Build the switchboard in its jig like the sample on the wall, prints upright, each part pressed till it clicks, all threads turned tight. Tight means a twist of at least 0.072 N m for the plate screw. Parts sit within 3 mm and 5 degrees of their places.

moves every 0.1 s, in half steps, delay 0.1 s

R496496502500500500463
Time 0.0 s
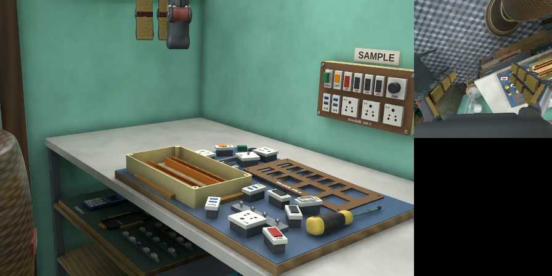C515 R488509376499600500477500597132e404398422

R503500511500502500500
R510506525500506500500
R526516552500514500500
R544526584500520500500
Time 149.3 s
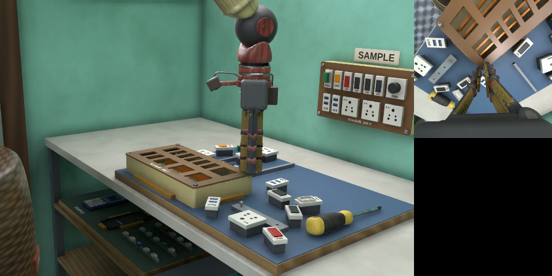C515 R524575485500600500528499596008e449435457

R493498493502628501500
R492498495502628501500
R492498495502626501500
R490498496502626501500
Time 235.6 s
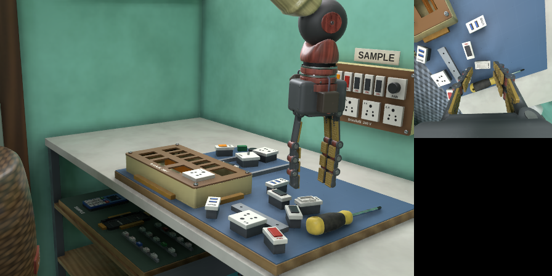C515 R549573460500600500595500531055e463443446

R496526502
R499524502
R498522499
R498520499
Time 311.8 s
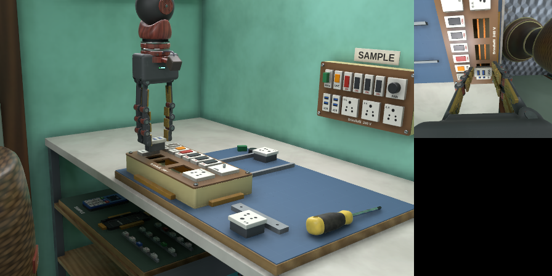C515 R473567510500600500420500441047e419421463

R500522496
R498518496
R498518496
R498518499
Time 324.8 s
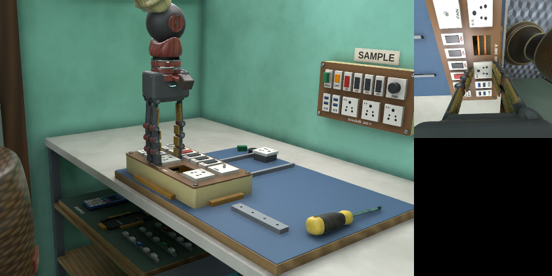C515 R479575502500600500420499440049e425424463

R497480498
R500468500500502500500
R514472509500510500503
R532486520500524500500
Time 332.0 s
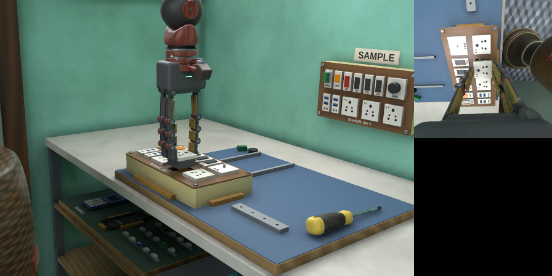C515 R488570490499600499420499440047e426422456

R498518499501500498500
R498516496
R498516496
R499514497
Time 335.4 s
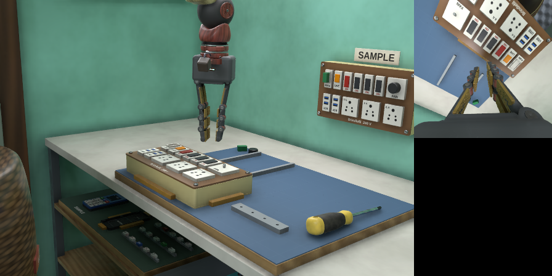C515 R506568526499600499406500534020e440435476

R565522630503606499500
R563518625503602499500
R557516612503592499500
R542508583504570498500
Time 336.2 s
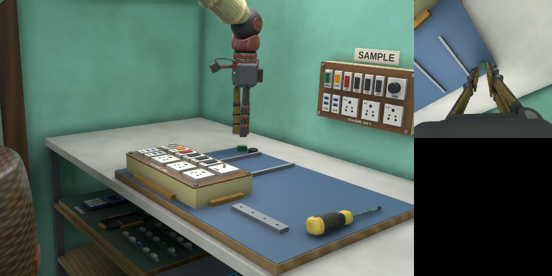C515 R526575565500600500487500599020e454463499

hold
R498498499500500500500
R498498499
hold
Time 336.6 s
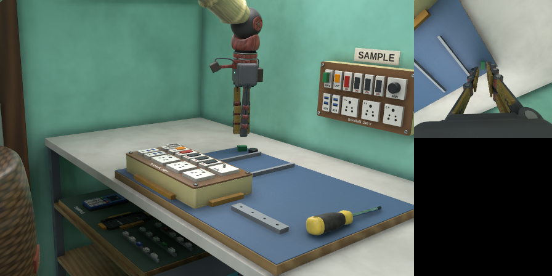C515 R526575565500600500488500599020e455463499

R499508497
R499530497
R499544497
R499538497
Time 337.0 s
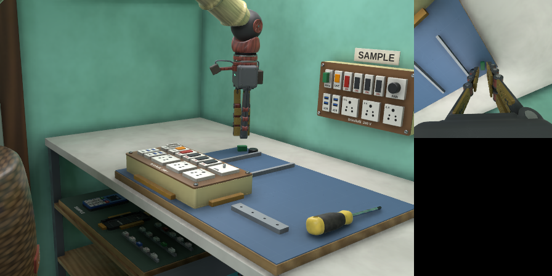C515 R526578565500600500488500599020e455465499

R499520497500500500500
R498508496
hold
hold
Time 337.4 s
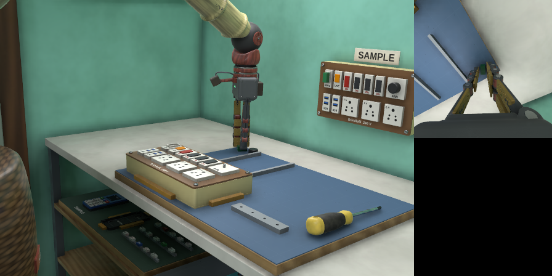C515 R526585565499600500488500599020e456468501

R498496499500500500487
hold
hold
R498496496
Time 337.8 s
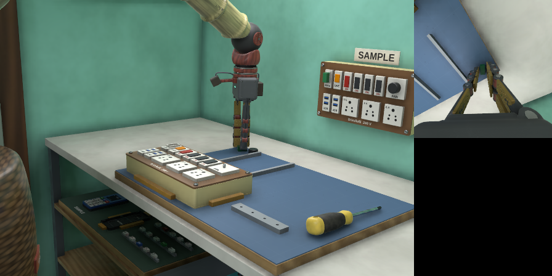C515 R526585566499600500488500599020e456469501

hold
hold
hold
hold
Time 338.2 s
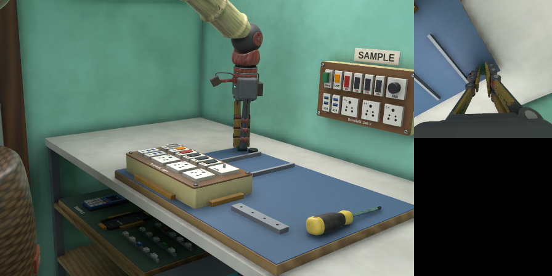C515 R526585565499600500488500599012e456468501

hold
hold
hold
hold
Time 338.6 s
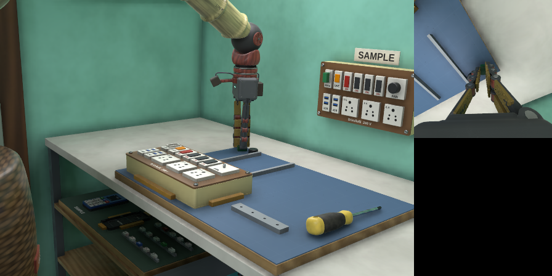C515 R526585566499600500488500599012e456468501

R498472496
R494446494
R482414484501496498500
R462406467500488500500
R436424448500480500500
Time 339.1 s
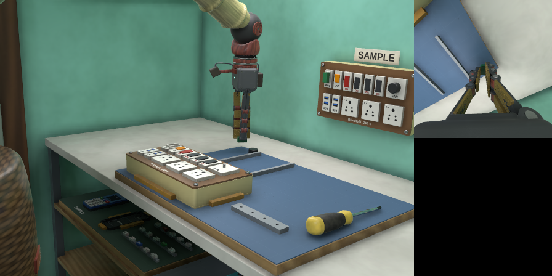C515 R524574564500600500486500599012e452457496

R416458431499474502500
R402488419499470502500
R398496417499468502500
R395500415497466501500
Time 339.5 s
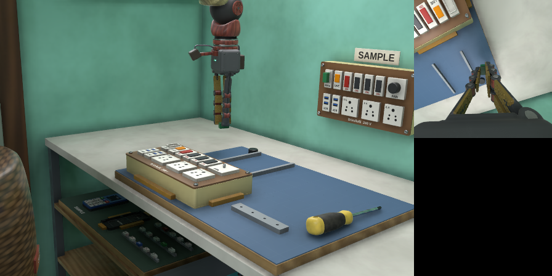C515 R510566552500600501470499596012e443443489

R397498416497466501500
R404498420499470502500
R417498429499474502500
R439498447499480502500
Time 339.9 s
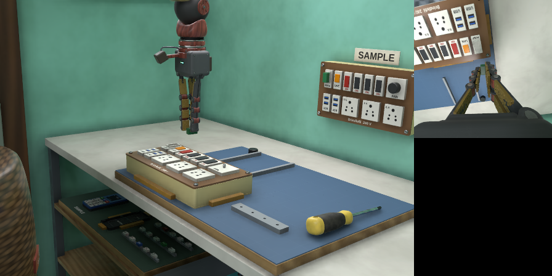C515 R488566534501600501448500585012e428429476

R461498468499486502500
R481498486
hold
hold
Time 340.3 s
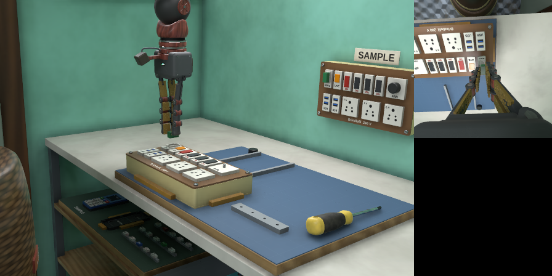C515 R481566529500600500441500581012e425426473

hold
hold
R499510494
R499522494
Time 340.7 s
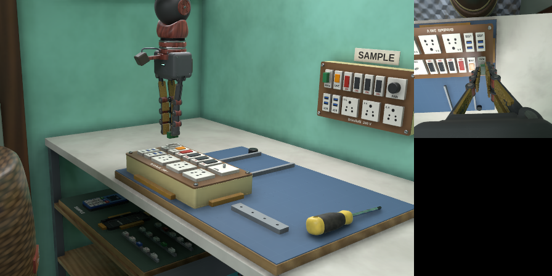C515 R481566529500600500441500581012e425426473

R500524496
R501512498498500499500
hold
R498498496500500500500
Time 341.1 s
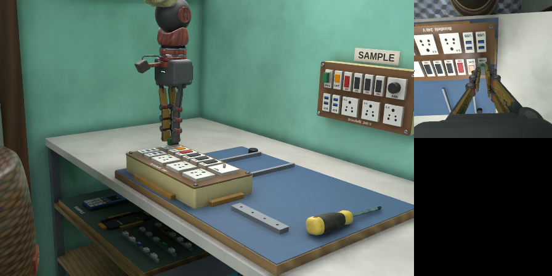C515 R481571528500600500441500581012e426428475

hold
hold
hold
hold
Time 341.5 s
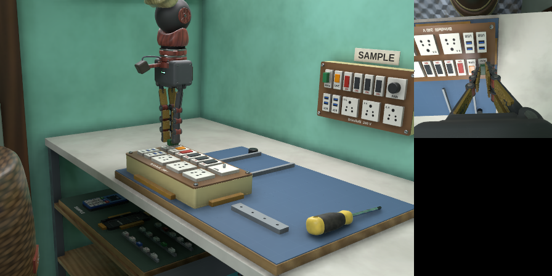C515 R481571528500600500441500581012e426428475

hold
R498498499
hold
R498498499
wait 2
R498500499
R498504499
R498510499
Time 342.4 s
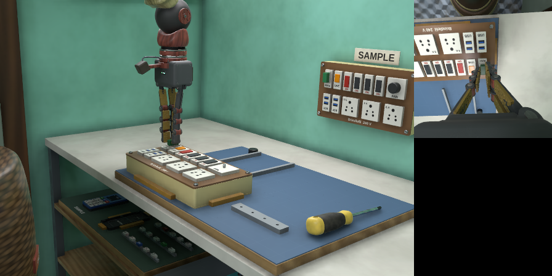C515 R481571528500600499441500581012e427429475

R498516499
R498522499
R498528499
hold
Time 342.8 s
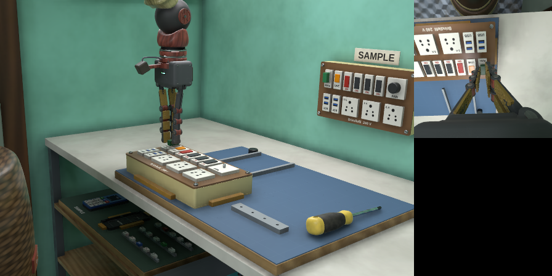C515 R481571528500600499441500581012e427429476

hold
hold
R498512499
R498498499501500498510
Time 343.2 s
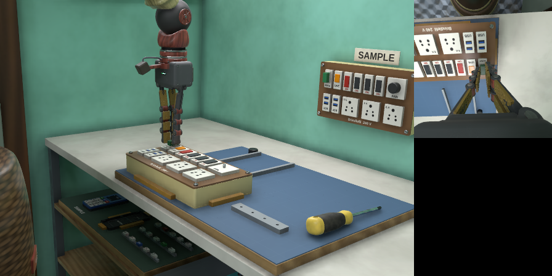C515 R481572528500600499441501581012e428430476

R498496499501500498506
R498496499503500499500
hold
R496492495
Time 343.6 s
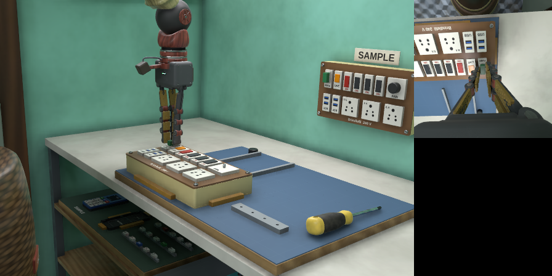C515 R481572529500600499441501581017e427429476

R496478495
R501466498500504500514
R518470509500516500500
R538486519500532500500
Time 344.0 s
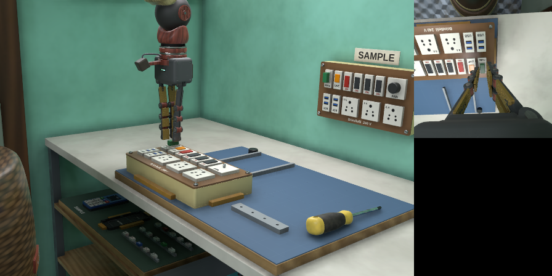C515 R481569528500600500441500581018e426427474

R565498536500556500500
R590500549500578500500
R610504562500594500500
R618510567503604499500
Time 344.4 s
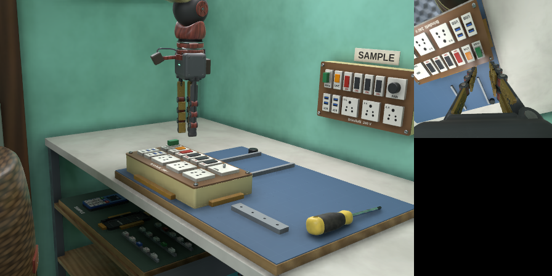C515 R493567535500600499474501597032e433433479

R622518569503608499500
R619522566501606498500
R608524558501596498500
R591522550502582497500
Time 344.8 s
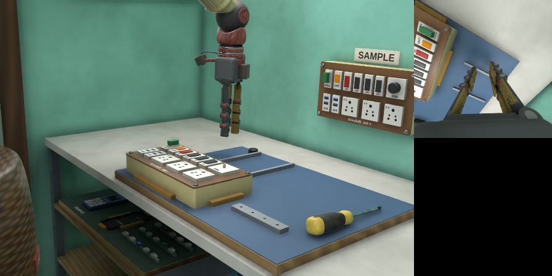C515 R518571549498600499545501589032e449449489

R563514535502558497500
R538506522502536497500
R515498510502516497500
hold
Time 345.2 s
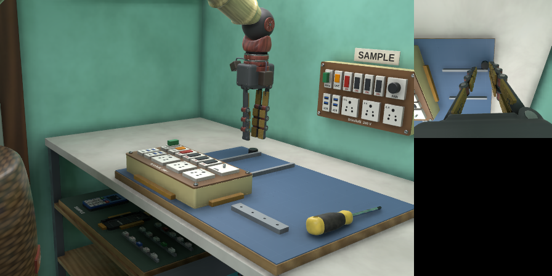C515 R533576558499600499579501561032e458463495

hold
hold
R499498497
hold
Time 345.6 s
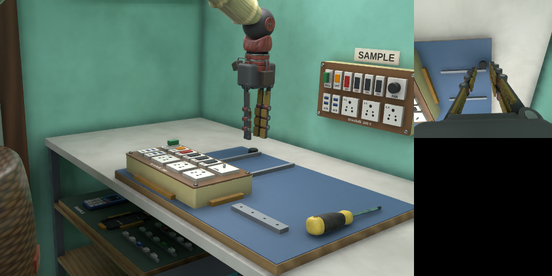C515 R533575558500600500580500559032e458464495

R499500497
R498518499
R497538498500502500500
R497544498
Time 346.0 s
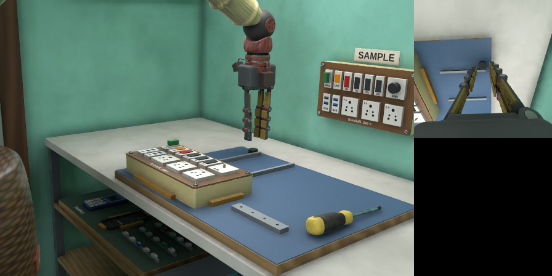C515 R533578558500600500580500560032e459466496

R499530497500500500500
R499514497
R498504496
hold
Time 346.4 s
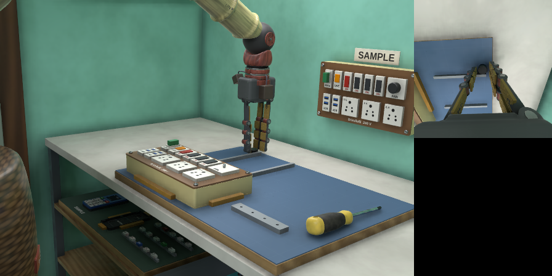C515 R533585558500600499581501559032e460469497

hold
hold
R498496499500500500483
hold
hold
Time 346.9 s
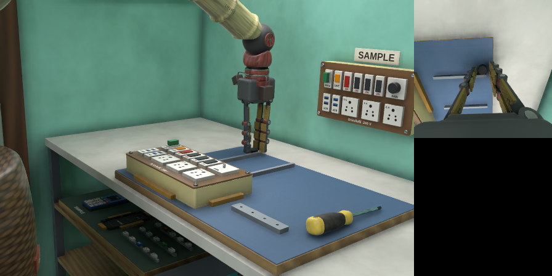C515 R533585558500600499581501559032e460469497

hold
hold
hold
hold
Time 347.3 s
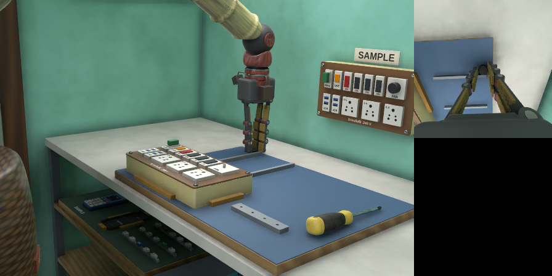C515 R533585558500600499581501559024e460469497

hold
hold
hold
hold
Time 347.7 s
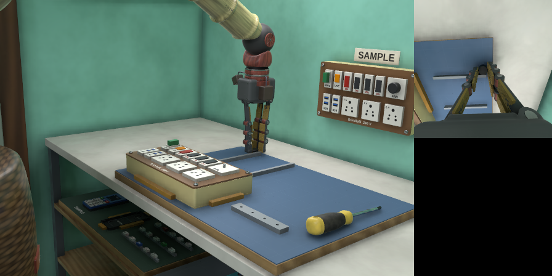C515 R533585558500600499581501559023e460469497

hold
R498472496
R496446491
R493414474500502500500
R481406451500506500500
R473424419500510500500
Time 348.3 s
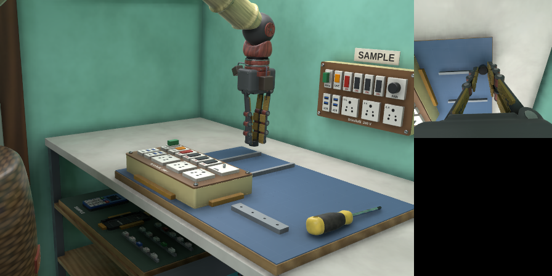C515 R532574555500600499581500558023e456458492

R466458393500512500500
R460488376499514502500
R458496372499516502500
R457498369499516502500
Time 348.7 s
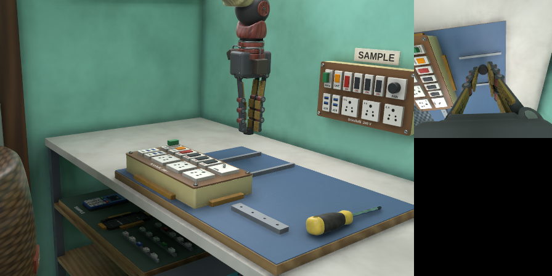C515 R526566534501600500586499551023e449442479

R457498369499516502500
R457498369499514502500
R456498371497514501500
R461498378498514499500
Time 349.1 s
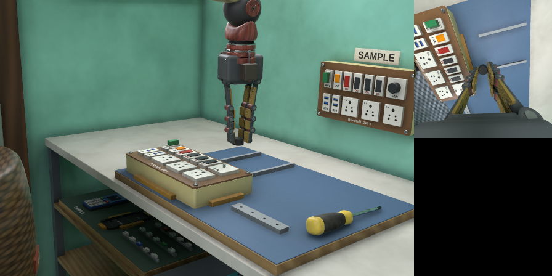C515 R518567512500600501590500543023e444434468

R465498391498514499500
R473498419499510502500
R483496449
R493498477497502501500
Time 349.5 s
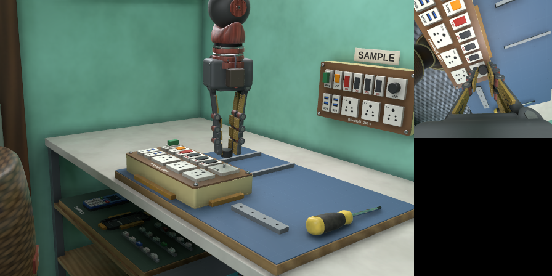C515 R511567490501600501594499534023e438428457

hold
hold
hold
hold
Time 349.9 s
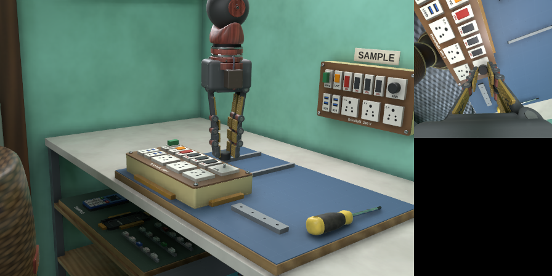C515 R510567488500600500594500534023e437427456

R498504496
R499514497501500503500
R498516499
R500512500
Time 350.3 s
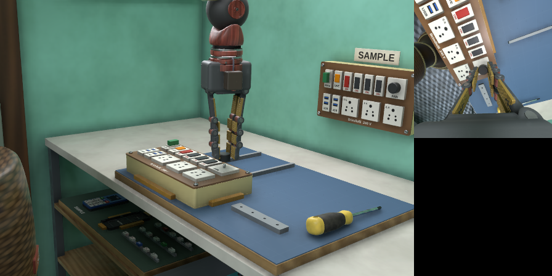C515 R510568487500600500594500534023e438428456

R499504497
hold
hold
hold
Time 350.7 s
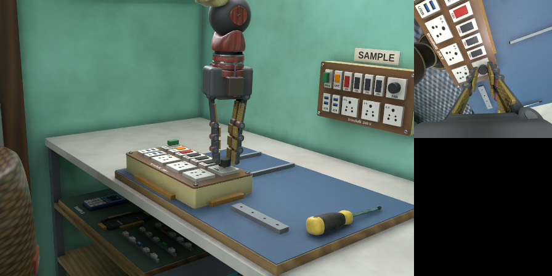C515 R510570487499600500594501534023e440429457

hold
R498504499
R498510499
R497514498
R499512497
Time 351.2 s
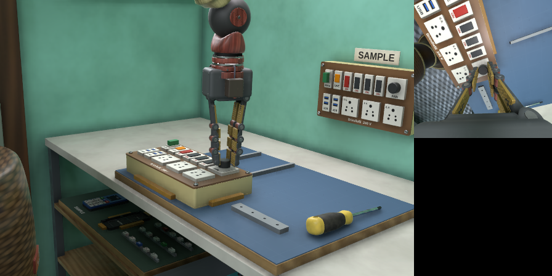C515 R510571488499600500594501534023e440430457

R498520496
R498526496
hold
hold
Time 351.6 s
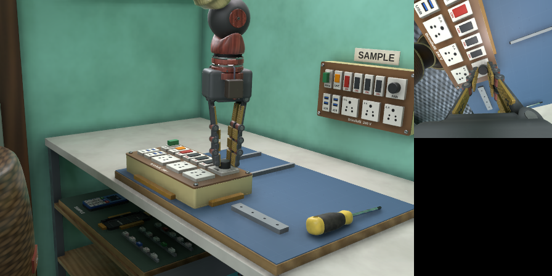C515 R510572488499600500594501534023e441430457

hold
R499510497
R498496496500500500510
R498494496500500500507
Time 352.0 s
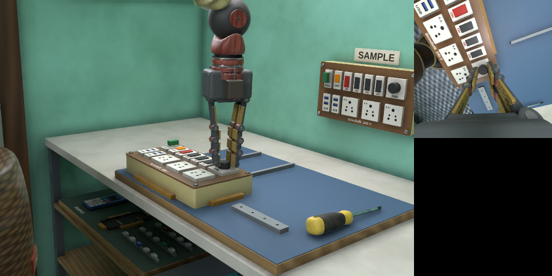C515 R510572488499600500594501534023e441430458

hold
hold
hold
hold
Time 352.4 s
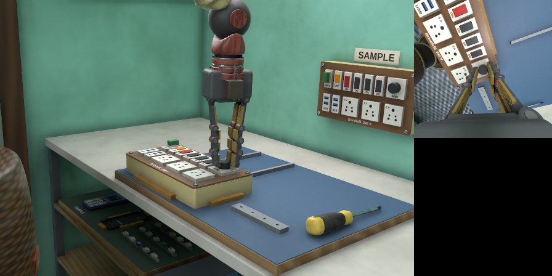C515 R510572487499600500594501534027e440430457

R497490498
R498472499
R498448499501500498540
R498414499501500498540
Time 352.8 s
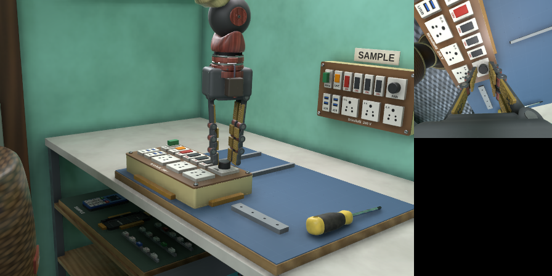C515 R510570487499600500594501534030e439429457

R497390498500500500540
R499388497500500500540
R498408496499500502540
R499444497499500502540
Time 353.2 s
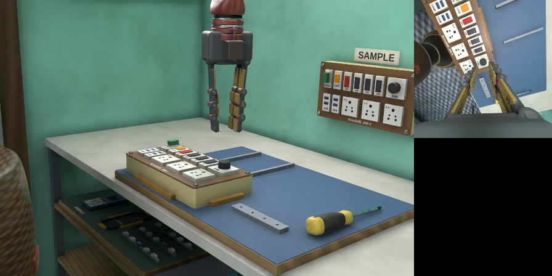C515 R510549487500600500594500533034e429420452

R501474498499500502540
R499496497499500502540
R499498497500500500536
hold
